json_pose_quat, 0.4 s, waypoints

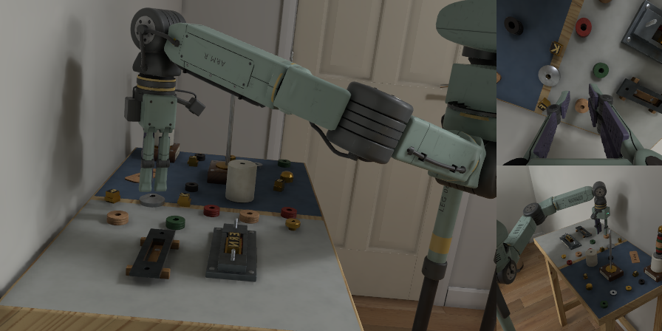R 795 -172 936, 2 0 -100, 2 100 0, 32. Base. Camera 1009 644 1219, -42 -86 -28, -91 41 9
{"arm": {"position": [0.795, -0.172, 0.936], "rotation": [0.012, 0.008, 1.000, 0.001], "gripper": 0.032}, "base": [0.000, 0.000, 0.000]}

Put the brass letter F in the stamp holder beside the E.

{"arm": {"position": [0.837, -0.245, 0.931], "rotation": [0.027, 0.267, 0.963, -0.006]}}
